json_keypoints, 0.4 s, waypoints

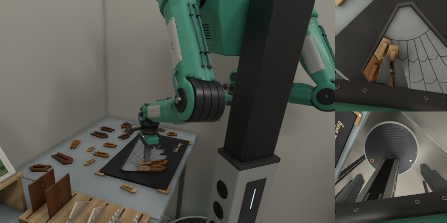R 176 -132 179, -2 15 -99, 12 -98 -16, 110. L 130 295 54, -1 6 -100, 100 4 -1, 7. Base. Camera -623 543 561, 86 -38 -34, -38 -92 7
{"right": {"points": [178.7, -150.8, 297.6, 168.3, -68.4, 189.3, 183.3, -195.9, 168.9]}, "left": {"points": [131.2, 287.6, 173.3, 143.3, 295.5, 53.5, 116.5, 294.4, 53.7]}, "base": [0.0, 0.0, 0.000]}

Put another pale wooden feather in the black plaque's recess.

{"right": {"points": [178.6, -150.8, 297.7, 168.1, -68.5, 189.4, 183.0, -196.0, 169.0]}, "left": {"points": [135.8, 292.5, 167.2, 146.9, 300.2, 47.4, 122.3, 299.7, 47.6]}}
